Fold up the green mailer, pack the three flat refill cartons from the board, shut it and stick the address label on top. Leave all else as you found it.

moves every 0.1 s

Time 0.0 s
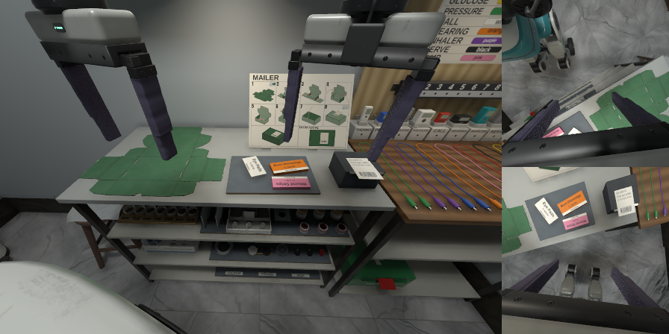C540 R534541314500600500591500458128e575487253 L453540315500600500409500542128e389492280 E525539

hold
B500500498
B500500492
B500500484
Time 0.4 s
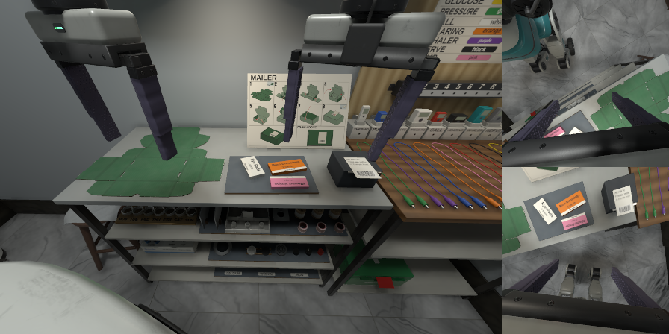C540 R534541314500600500591500458128e575487253 L453540315500600500409500542128e389492279 E525539

B500500476
R501500500 B500500469
L501500500 B500500461
B500500454
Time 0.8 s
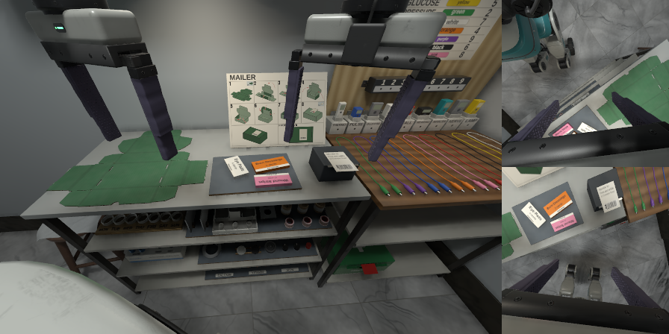C540 R535541314500600500591500458128e575487254 L453540315500600500409500542128e388492278 E525539

B500500448
B500500442
B500500436
R501500499 B500500431
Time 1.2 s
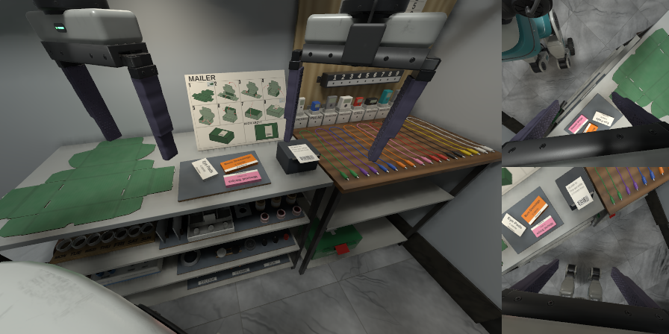C540 R535541314500600500591500458128e574487255 L453540315500600500409500542128e388492277 E525539

L501500500 B500500427
B500500424
B500500421
B500500419
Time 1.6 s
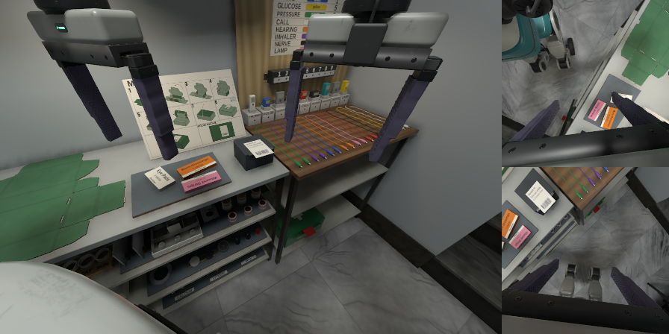C540 R535541314500600500591500458128e574487255 L453540315500600500409500542128e388492276 E525539

B500500417
B500500417
B500500417
R500500500 B500500418
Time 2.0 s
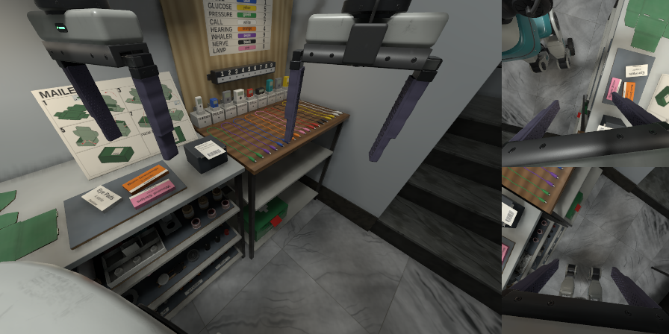C540 R535541314500600500591500458128e574487255 L453540315500600500409500542128e388492276 E525539

B500500420
B500500422
B500500425
B500500430
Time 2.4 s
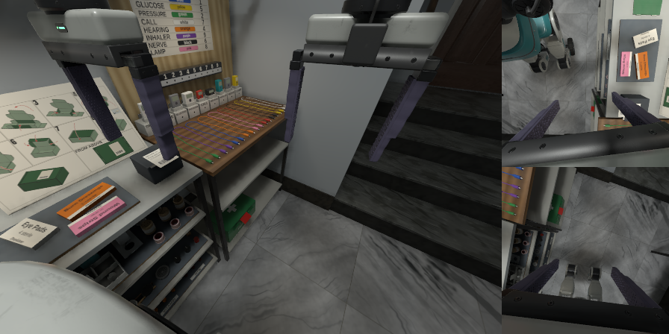C540 R535541314500600500591500458128e574487255 L453540315500600500409500542128e388492277 E525539

B500500435
B500500440
B500500445
B500500451
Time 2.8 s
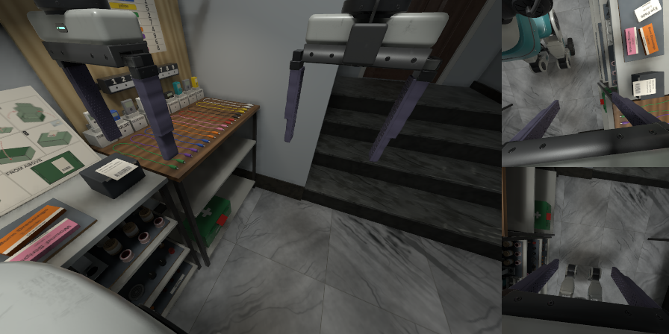C540 R535541314500600500591500458128e575487254 L453540315500600500409500542128e388492278 E525539

R499500500 L499500500 B500500458
B500500466
B500500473
B500500481
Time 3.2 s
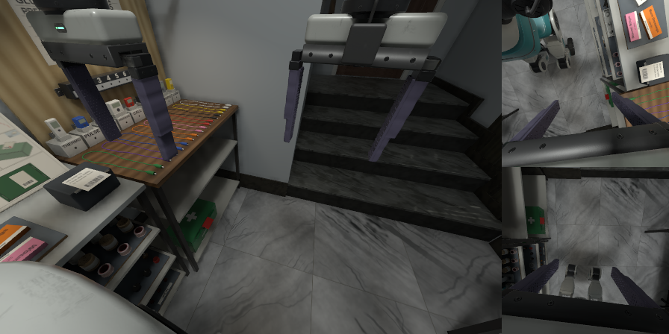C540 R535541314500600500591500458128e575487253 L453540315500600500409500542128e389492279 E525539

B500500489
R499500501 L499500500 B499500496
B493500499
B483500500
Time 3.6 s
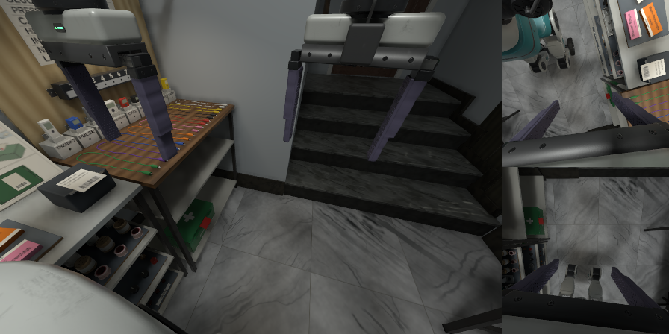C540 R534541314500600500591500458128e575487253 L453540314500600500409500542128e389492280 E525539

B471500500
B461500500
B453500500
B446500500
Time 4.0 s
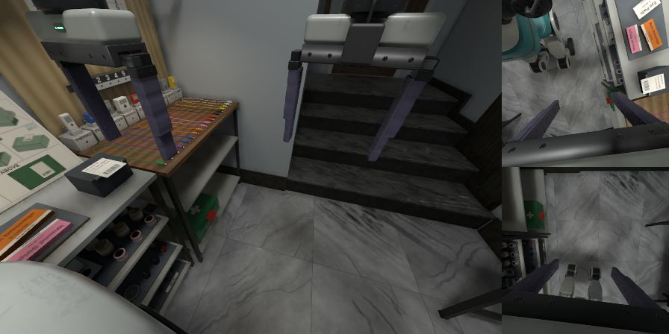C540 R534541315500600500591500458128e576487255 L453540315500600500409500542128e390492282 E525539

B440500500
B436500499
B433500499
B433500500
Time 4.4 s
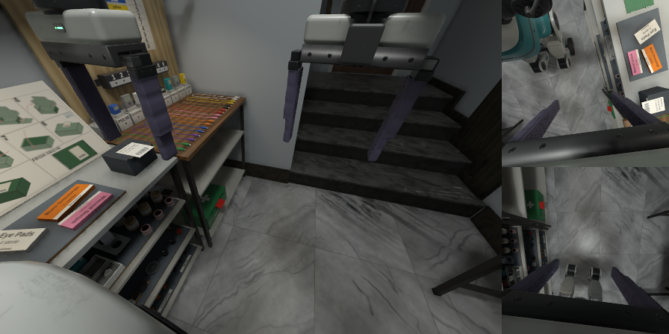C540 R534541315500600500591500458128e577487256 L453540315500600500409500542128e391492283 E525539

B435500500
R500500500 B438500500
B442500500
B449500500
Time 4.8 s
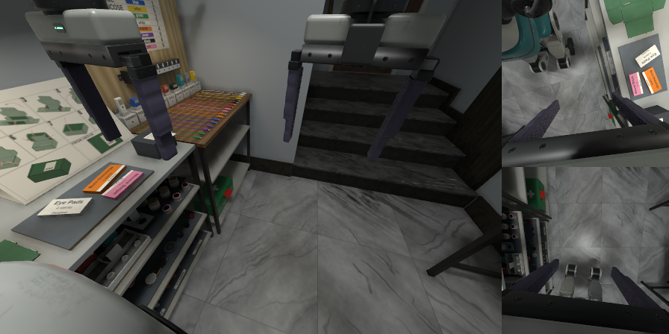C540 R534541315500600500591500458128e576487256 L453540315500600500409500542128e391492282 E525539

B457500500
B467500500
B476500500
B487500499
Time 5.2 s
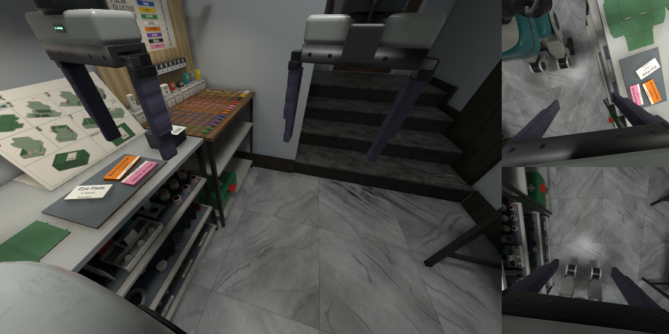C540 R534541315500600500591500458128e576487254 L453540315500600500409500542128e390492281 E525539

B496500501
B501500505
B501500511
B500500517
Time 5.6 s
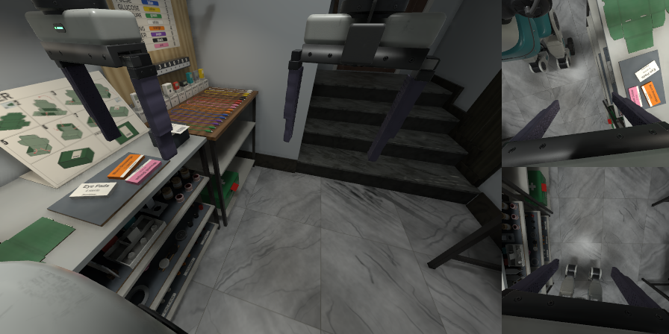C540 R534541314500600500591500458128e575487252 L453540315500600500409500542128e390492280 E525539

B499500524
R499500500 L499500500 B499500530
B499500536
B500500541
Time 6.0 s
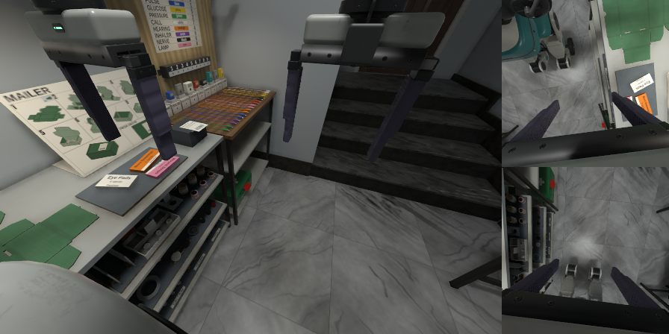C540 R534541314500600500591500458128e576487251 L453540315500600500409500542128e390493281 E525539

B500500547
B500500552
B500500557
R499500500 L499500499 B500500561
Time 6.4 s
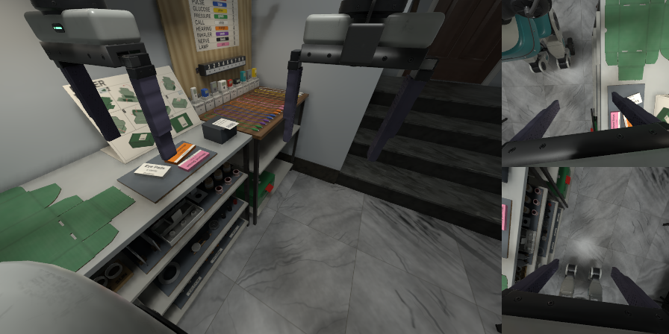C540 R534541314500600500591500458128e576487251 L453540315500600500409500542128e391493282 E525539

B500500565
B500500569
B500500573
B500500576
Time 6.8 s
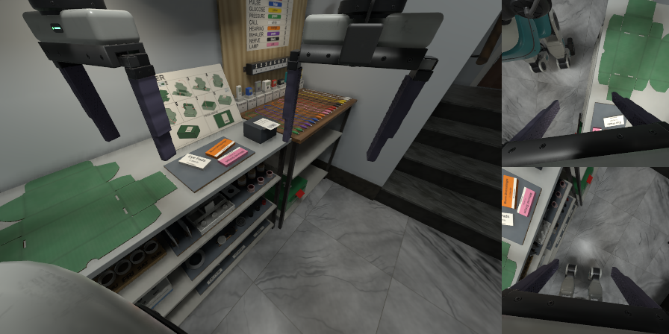C540 R534541315500600500591500458128e576487250 L452540314500600500409500542128e391493283 E525539

B500500579
B500500581
B500500583
B500500584
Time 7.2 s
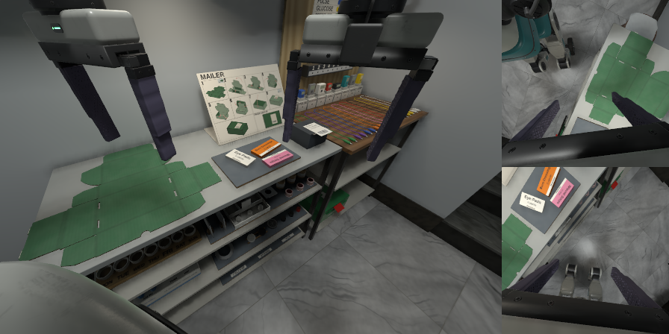C540 R534541315500600500591500458128e576487250 L452540314500600500409500542128e391493283 E525539

B500500584
B500500584
B500500585
B500500585
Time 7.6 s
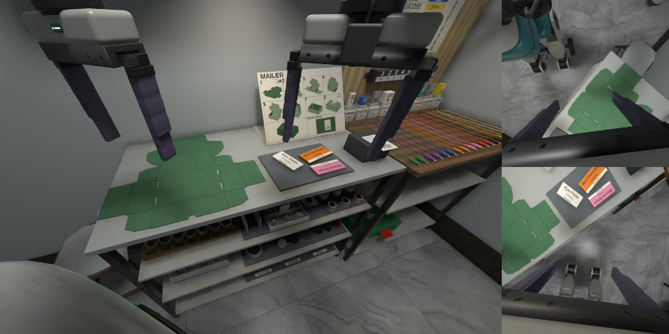C540 R534541315500600500591500458128e575487253 L452540314500600500409500542128e389493279 E525539

B500500583
B500500581
B500500580
B500500578
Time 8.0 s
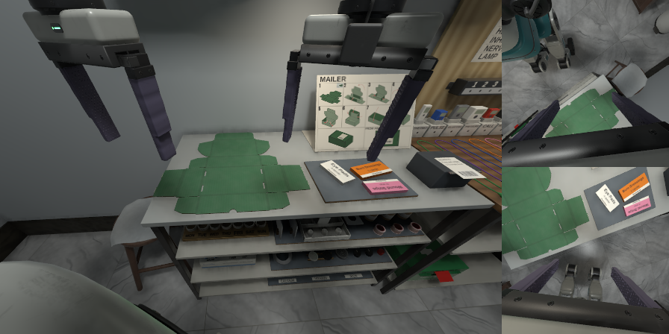C540 R534541314500600500591500458128e576487250 L452540314500600500409500542128e391493283 E525539

B500500574
B500500571
B500500568
B500500564
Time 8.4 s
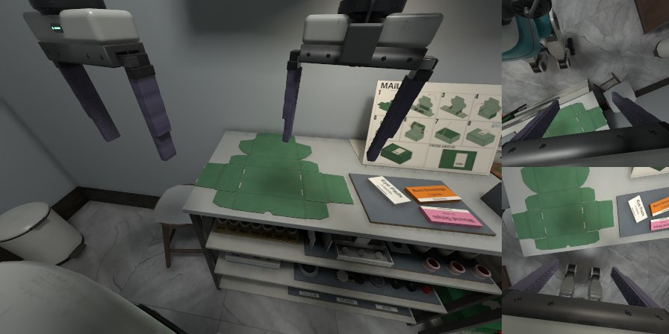C540 R534541314500600500591500458128e576487251 L452540314500600500409500542128e390493282 E525539

B500500559
B500500554
B500500549
B500500544
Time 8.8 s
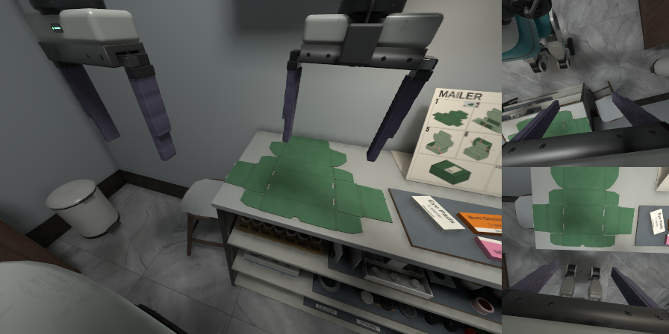C540 R534541314500600500591500458128e575487251 L452540314500600500409500542128e390493281 E525539

L501500500 B500500538
R501500500 B500500533
B500500527
B500500521
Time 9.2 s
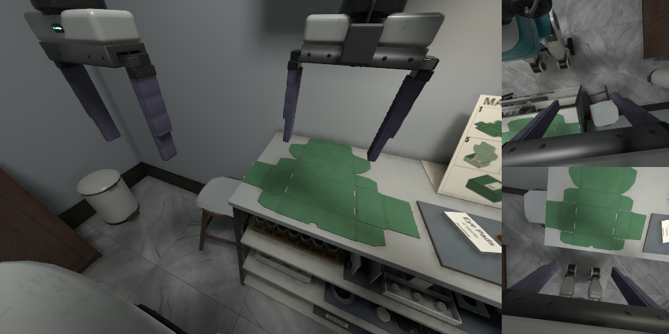C540 R534541314500600500591500458128e575487252 L453540314500600500409500542128e389493280 E525539

B500500514
R501500500 L501500501 B500500508
hold
hold
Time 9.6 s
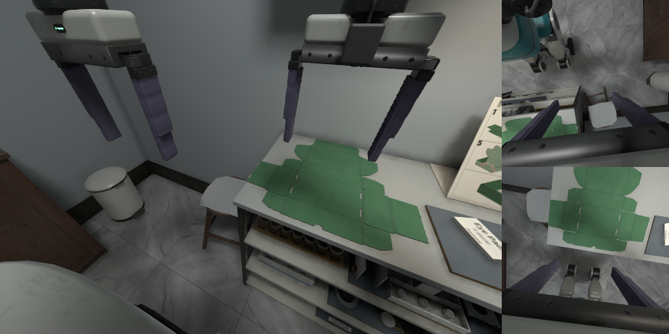C540 R534541314500600500591500458128e575487253 L453540315500600500409500542128e389492280 E525539

hold
hold
E495501
E474506
E443513
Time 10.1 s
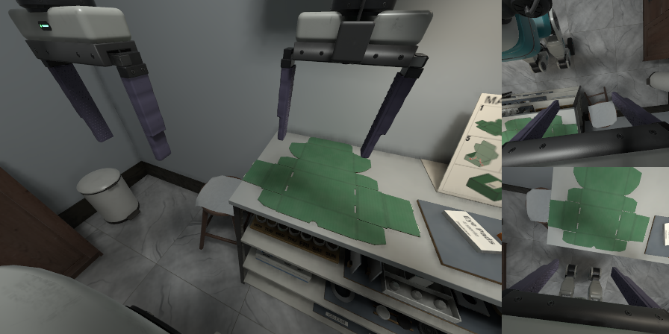C540 R530541316500600500593500463128e574487257 L448540312500600500407500537128e386492274 E522540

E409521
E386526
E379527
E390525
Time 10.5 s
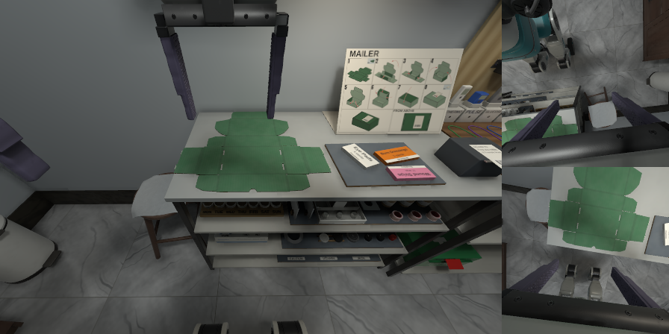C546 R486538321500600500600500509128e553484288 L416538280500600500400500491128e378490218 E495546

E418519
hold
hold
hold
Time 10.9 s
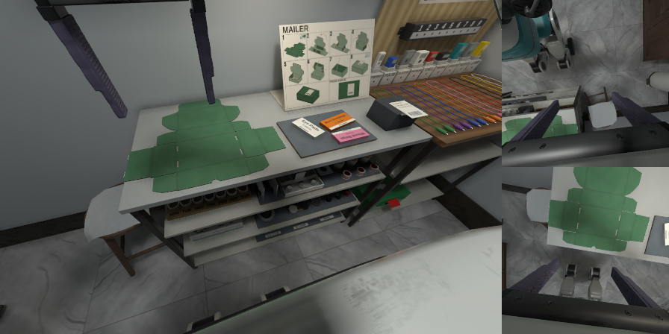C549 R467537316500600500595500530128e539483298 L407537261500600500405500469128e384489192 E482549

hold
hold
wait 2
R511511521501500500460
R521522543503500501460
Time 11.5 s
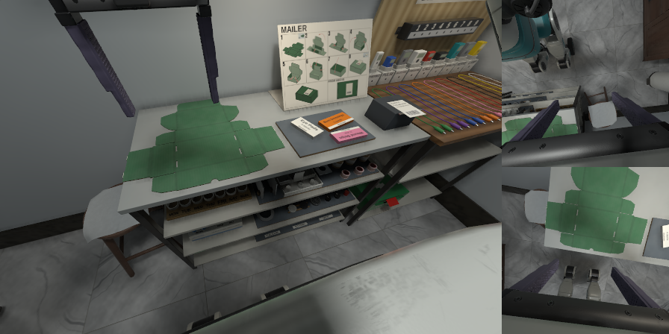C549 R470540322500600502595500531128e540484300 L407537261500600500405500469128e384489192 E482549

R526527552503501501460
R526526550503501501500e520513515
R525525550504500501460e518513513
R525525550504500501460e516515513
